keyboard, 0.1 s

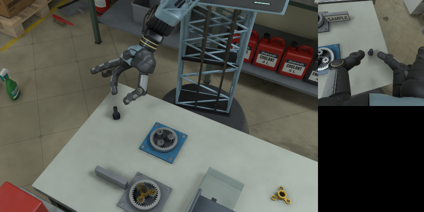R -123 798 717, -49 73 -48, -73 -4 68, 35, tips 0 -30 176, 30 125 157, 0 28 178, -30 120 161. Camera 903, 0 77 64, 100 0 0

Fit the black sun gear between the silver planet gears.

> a1 f2 w1 x1
